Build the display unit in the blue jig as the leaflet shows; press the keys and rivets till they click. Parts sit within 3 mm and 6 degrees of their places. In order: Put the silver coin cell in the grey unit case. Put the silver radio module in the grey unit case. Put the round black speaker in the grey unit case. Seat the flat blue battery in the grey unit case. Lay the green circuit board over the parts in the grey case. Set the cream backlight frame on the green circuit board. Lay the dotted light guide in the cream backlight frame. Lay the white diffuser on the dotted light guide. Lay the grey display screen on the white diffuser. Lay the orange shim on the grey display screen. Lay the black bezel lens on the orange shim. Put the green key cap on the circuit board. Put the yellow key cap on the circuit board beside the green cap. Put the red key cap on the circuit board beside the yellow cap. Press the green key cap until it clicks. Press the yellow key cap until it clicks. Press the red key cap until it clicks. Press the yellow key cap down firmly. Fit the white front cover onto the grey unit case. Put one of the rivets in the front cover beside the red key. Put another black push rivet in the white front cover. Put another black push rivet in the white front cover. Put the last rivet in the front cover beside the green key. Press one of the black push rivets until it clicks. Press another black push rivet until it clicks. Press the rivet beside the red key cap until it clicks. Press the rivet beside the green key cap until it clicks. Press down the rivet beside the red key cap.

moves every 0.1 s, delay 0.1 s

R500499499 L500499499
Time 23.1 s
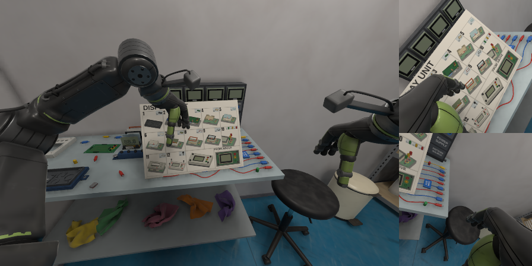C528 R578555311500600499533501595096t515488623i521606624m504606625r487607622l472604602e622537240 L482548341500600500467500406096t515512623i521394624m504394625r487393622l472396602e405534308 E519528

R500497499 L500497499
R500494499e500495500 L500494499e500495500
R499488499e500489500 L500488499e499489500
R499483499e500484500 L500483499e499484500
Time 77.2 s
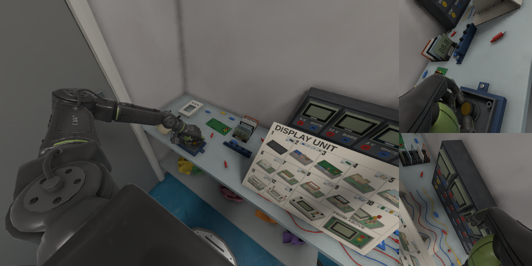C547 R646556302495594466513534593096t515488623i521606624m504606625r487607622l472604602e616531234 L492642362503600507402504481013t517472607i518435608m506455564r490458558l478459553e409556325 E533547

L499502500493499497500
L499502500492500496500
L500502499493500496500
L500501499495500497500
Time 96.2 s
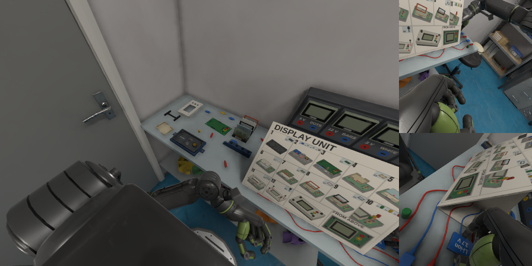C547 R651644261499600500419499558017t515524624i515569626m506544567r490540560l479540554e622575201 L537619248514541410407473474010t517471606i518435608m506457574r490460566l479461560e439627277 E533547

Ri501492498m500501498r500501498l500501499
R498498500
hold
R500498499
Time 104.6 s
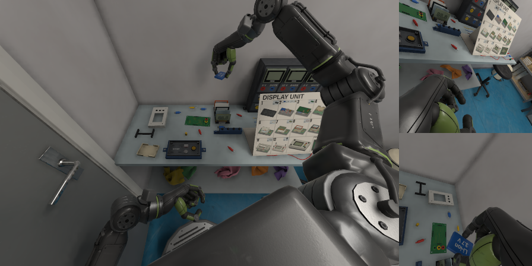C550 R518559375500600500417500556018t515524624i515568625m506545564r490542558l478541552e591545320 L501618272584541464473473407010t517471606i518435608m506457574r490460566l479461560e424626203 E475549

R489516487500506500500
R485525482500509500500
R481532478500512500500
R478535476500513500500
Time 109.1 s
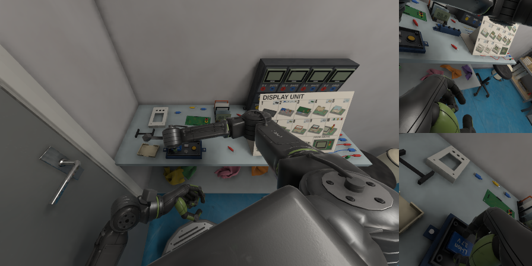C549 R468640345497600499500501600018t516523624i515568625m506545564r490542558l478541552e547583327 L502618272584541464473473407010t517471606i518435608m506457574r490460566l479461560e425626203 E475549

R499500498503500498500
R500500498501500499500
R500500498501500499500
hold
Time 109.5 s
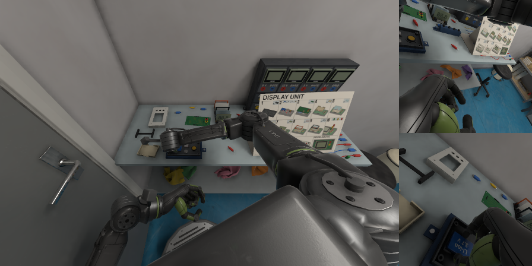C550 R468641344500600502500498600018t515524624i515568625m506545564r490542558l478541552e545583327 L502618272584541464473473407010t517471606i518435608m506457574r490460566l479461560e425626203 E475549

hold
R500499499
Rt500506499i501494499
Rt500502500i500498500
Rt500499500i500501500
Rt500497500i500503500
Rt500496500i500503500
Rt500497500
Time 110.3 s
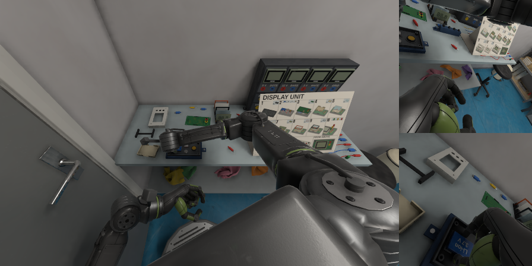C550 R468641344500600502500498600022t515521624i515571626m506545564r490542558l478541552e545583327 L502618272584541464473473407010t517471606i518435608m506457574r490460566l479461560e425626203 E475549

Rt500499500i500502500m500499503r500500502l500499502
Ri500502500m500500506r500500504l500499504
R500497499m500499507r500499504
R500492499m500500506r500500504l501499504
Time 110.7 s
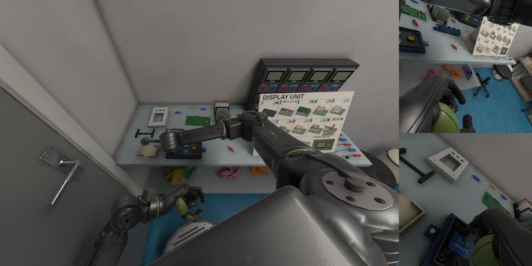C550 R468640344500600502500498600024t515520624i515573626m506544570r490542561l478540556e545583327 L502618272584541464473473407010t517471606i518435608m506457574r490460566l479461560e425626203 E475549

R501485499m500500504r500500502l501499503
R501480499r500500502l501499503
R500478500m500500502r500500502
R500485500
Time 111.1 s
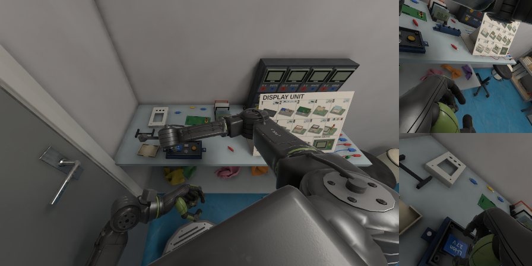C550 R468633344500600502500498600024t515520624i515574626m506544574r490542564l479539559e545580328 L502618272584541464473473407010t517471606i518435608m506457574r490460566l479461560e425626203 E475549

Rr500499501
Rr500499501
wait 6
Rt504502500i500503500m500500501
Rt529516498i500516500m499502517r500499507l500500501
Rt549537485i504542492m497527544r499507532l500499513
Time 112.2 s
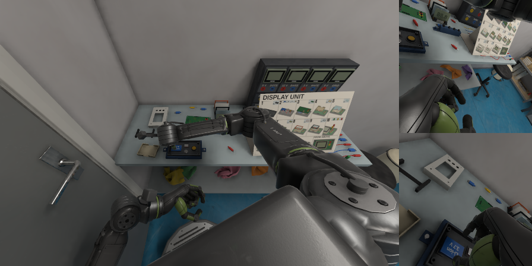C550 R468632344500600502500498600024t517521624i515575626m506543575r490541566l479539559e545580329 L502618272584541464473473407010t517471606i518435608m506457574r490460566l479461560e425626203 E475549

Rt548556468i509560476m497579544r495547554l492521540
Rt521564456i508548476m499600516r493592534l482562538
Rt492553462i507524484m501584483r494592503l480582512
Rt484532476i504509492r497558482l485561490
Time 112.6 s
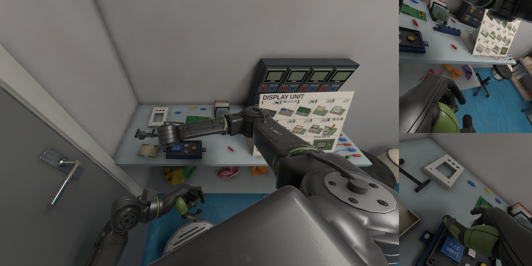C550 R468632344500600502500498600035t572583589i523636605m503629621r484604621l467575605e545580329 L502618272584541464473473407010t517471606i518435608m506457574r490460566l479461560e425626203 E475549

Rt492510492i501500500m500512489l495525486
Rt497495504i495479516m499483512r500495504
Rt496479512i491446527m499428520r502453517l502481511
Rt485465513i492421521m501398487r505412497l512439508
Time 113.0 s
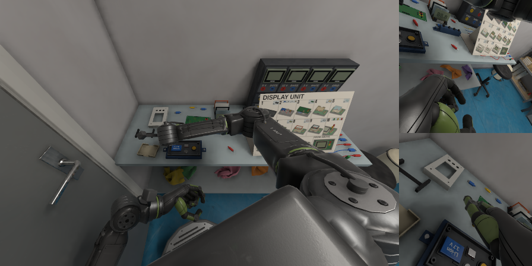C550 R468632344500600502500498600020t558600578i522628611m504642612r483634607l458618590e545580329 L502618272584541464473473407010t517471606i518435608m506457574r490460566l479461560e425626203 E475549

Rt473456504i498428506m503416457r507414460l518426483
Rt470461495i501458498m502461453r505448451l515443458
Rt479474496i501485497l510478462
Rt490488496i500496499m500499492r500498490
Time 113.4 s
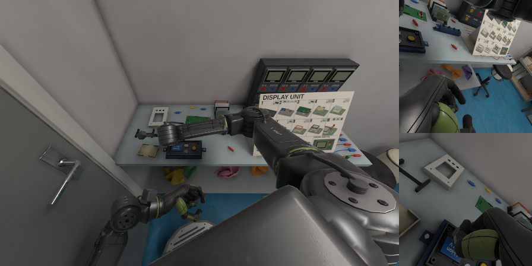C550 R468632344500600502500498600000t530553584i517551626m506544579r490540575l476539570e545580329 L502618272584541464473473407010t517471606i518435608m506457574r490460566l479461560e425626203 E475549

Rr500500494l501500495
R501501499502500500500t498498499r500501495
R501503498505500500500t499499499
R501505497508500500500t499499499e497502499
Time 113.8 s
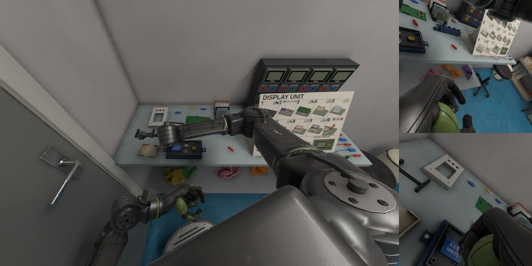C550 R468632344500600504500496600000t523545582i517549625m506544574r490540567l478538560e545580328 L502618272584541464473473407010t517471606i518435608m506457574r490460566l479461560e425626203 E475549

R501507495512500500500t499500499e495504498
R500508495513500500500t498500499
R500508495511500500500
R501508497507500500500
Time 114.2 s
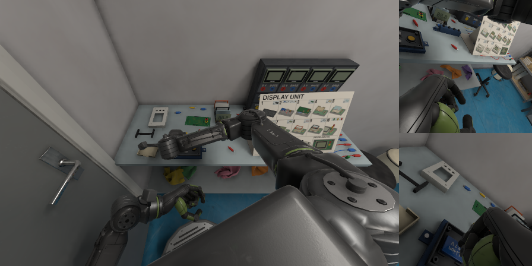C550 R468635344500598519500481598000t522544581i517548625m506544574r490540566l478539560e543582327 L502618272584541464473473407010t517471606i518435608m506457574r490460566l479461560e425626203 E475549

R501510498503500500500
R500510499501500500500
R500508499
R500508499
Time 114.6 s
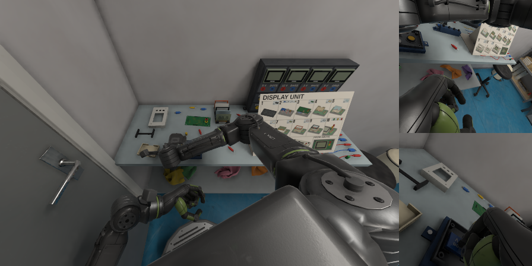C549 R468640344500597526500474597000t521544580i517548624m506544574r490540566l478539560e542585326 L502618272584541464473473407010t517471606i518435608m506457574r490460566l479461560e425626203 E475549

R500511499
R501512499
R501512498
R501510498
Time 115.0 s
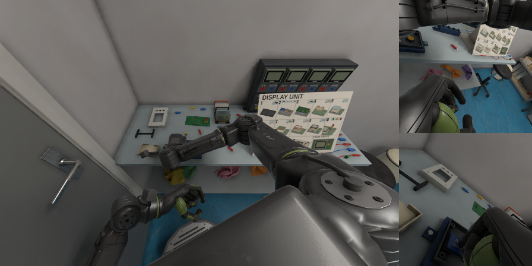C549 R468640344499596527500473596000t521544580i517547624m506544574r490540566l478539560e542586327 L501618272584541464473473407010t517471606i518435608m506457574r490460566l479461560e424626204 E475549

R501507499
R501503500
R501499500e499496502
R500493500i499500500e499494503
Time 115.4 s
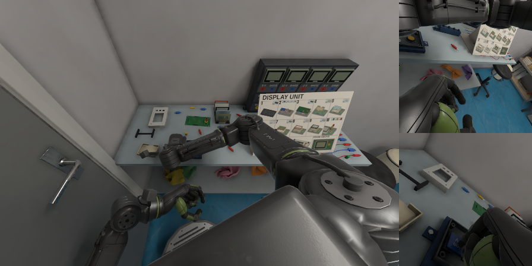C549 R468640344499596527500473596000t521544580i517548625m506544574r490540566l478539560e542586326 L501618272584541464473473407010t517471606i518435608m506457574r490460566l479461560e425626204 E475549

R500486500e500492504
R501481499
R501481498i500499500
R500486499
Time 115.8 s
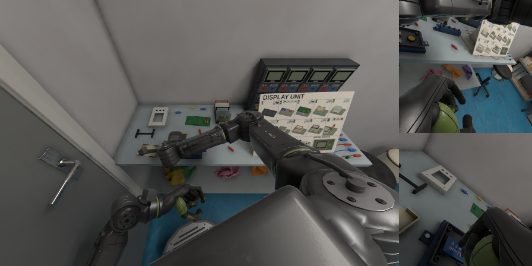C550 R468634343500597526500474597000t521544580i517548625m506544574r490540566l478539560e542582328 L502618272584541464473473407010t517471606i518435608m506457574r490460566l479461560e425626203 E475549

hold
R500498500i500501500
hold
hold
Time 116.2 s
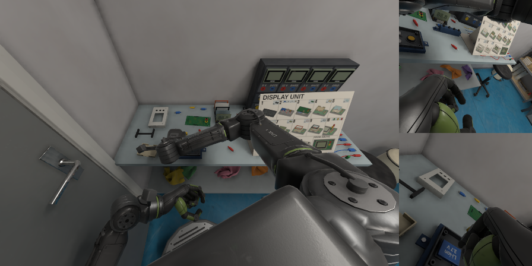C550 R468632344500597526500474597000t521544580i517547624m506544574r490540566l478539560e542581328 L502618272584541464473473407010t517471606i518435608m506457574r490460566l479461560e425626203 E475549

Rt500500502i500503501m500500501
Rt499498518i499517505m500501512
Rt497481538i500538504m499512533
Rt496458541i504546501m499541547
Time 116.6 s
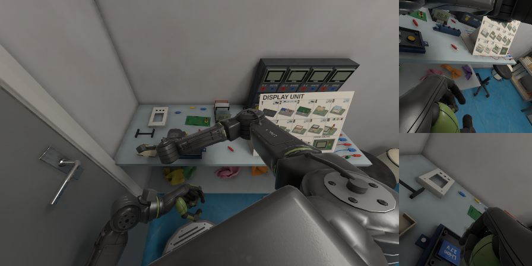C550 R468632344500597526500474597000t520544590i517557627m506543581r490540566l478539560e542581328 L502618272584541464473473407010t517471606i518435608m506457574r490460566l479461560e425626203 E475549

Rt496447525i506541496m501555537l501500500
Rt498463508i506524495m501546518
Rt499480498m502529503
Rt499492498
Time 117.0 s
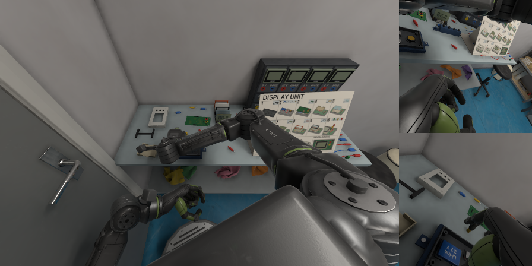C550 R468632344500597526500474597094t516492624i523602626m506600626r490540566l478539560e542581328 L502618272584541464473473407010t517471606i518435608m506457574r490460566l479461560e425626203 E475549

hold
Rm500502500
hold
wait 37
R506499508499501500500t500506502i501498500m500496500 L496499501500497499500
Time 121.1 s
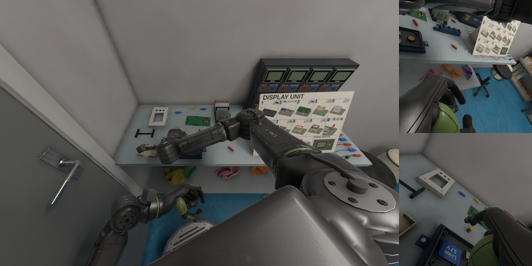C550 R468632344500597526500474597096t515488623i523603625m506607625r490540566l479539560e542581328 L502618272584541464473473407010t517471606i518435608m506457574r490460566l479461560e425626203 E475549

R511498518498501500500t500510502i501491500m500488500 L492500504500493497500
R517498529496501500500 L488500507501490496500
R521498537495502500500t500505500i500495499m500495500e525487504 L485500509501488495500
R524497542495502501500t500503500m500497500e525485504 L483500511500486494500
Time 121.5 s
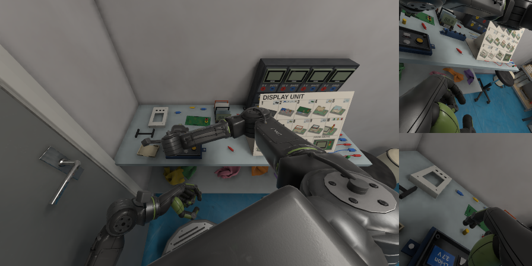C550 R474632353501598521501479598083t515497625i524593626m506596625r490540566l479539560e551578329 L497618275589537474483475405010t517471606i518435608m506457574r490460566l479461560e425625196 E475549

R525497543494502501500t500503500m500498500 L483500511500485493500
R525497543494502501500i500498500r500500499l500501499 L483500511501484493500
R524497543495502500500i500499500r501500500 L482500511501484494500
R525498543495503500500t500503500i500498500m500498500r500500499 L483501510501486494500
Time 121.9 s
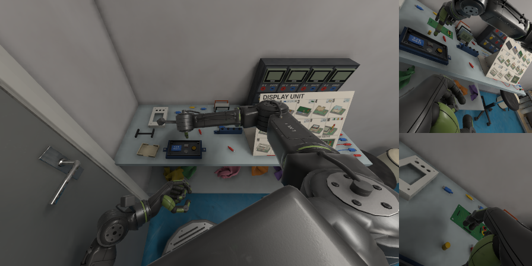C550 R484631373500599512504488599078t515500625i524593626m506594625r490540566l478539559e560573330 L490618281596527496503476403010t517471606i518435608m506457574r490460566l479461560e428624186 E475549

R524498543494503501500t500499500i500501500m500500499r500500501l501500500e507490501 L485501509500487494500
R523498541495502501500t500503500i500499500m500498500r500500499 L488500508500489496500
R522499538496502500500t500499500i500501500m500501500r500500501 L491499505501492497500
R517505528
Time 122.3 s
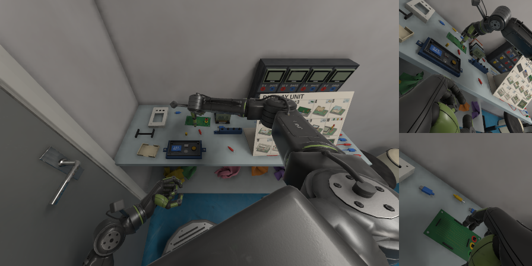C550 R495631391500600503508497600076t515501625i524592626m506593625r490540566l479539559e561570330 L484618286597520514519476405010t517471606i518435608m506457574r490460566l479461560e431623181 E475549

R510508517500500500500m500501500
R504506507 L500499499500500500500
hold
hold
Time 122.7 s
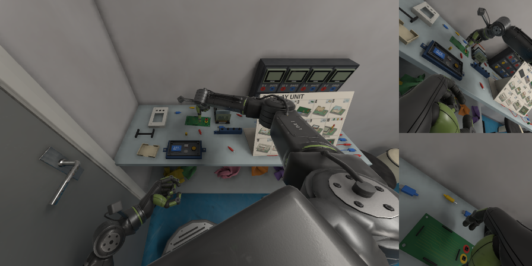C550 R498634398500600501509499600078t515500625i524593626m506594625r490540567l479539559e560571330 L483618286597519516520476405010t517471606i518435608m506457574r490460566l479461560e432623181 E475549

hold
hold
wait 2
L500498500
R500498499
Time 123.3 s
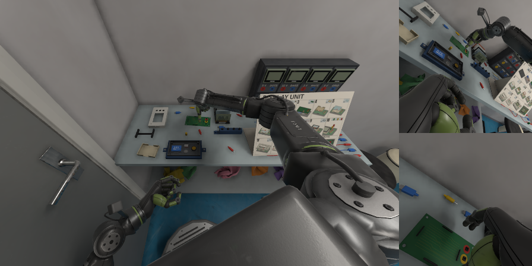C550 R498634398500600502509498600078t515500625i524593626m506594625r490540567l479539559e560571330 L483618286597519516520476405010t517471606i518435608m506457574r490460566l479461560e432623181 E475549

L500499499
hold
hold
R500508499
R500517498
